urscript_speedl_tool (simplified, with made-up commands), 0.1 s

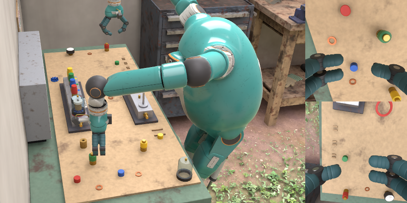R -151 755 1859, 0 100 0, -89 0 -46, 36, tips 0 -29 130, 12 24 131, -12 24 131. L -138 848 1083, 0 100 1, -10 0 100, 36, tips 0 29 130, 12 -25 131, -12 -25 131. Base. Camera 973, 2 52 85, 100 -5 0

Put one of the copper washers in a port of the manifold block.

right: speedl(in_tool([-0.039, 0.000, 0.039, 0.01, 0.01, 0.51]), a=5)
right: rq_move(191)
right: set_thumb([0.000, 0.000, 0.000])
right: set_index([0.000, -0.055, -0.021])
right: set_middle([0.000, -0.055, -0.021])
left: speedl(in_tool([0.011, -0.154, 0.137, 0.00, 0.00, 0.00]), a=5)
left: rq_move(192)
left: set_thumb([0.000, 0.000, 0.000])
left: set_index([0.000, 0.055, -0.021])
left: set_middle([0.000, 0.055, -0.021])
set_base([0.000, 0.000, 0.00])
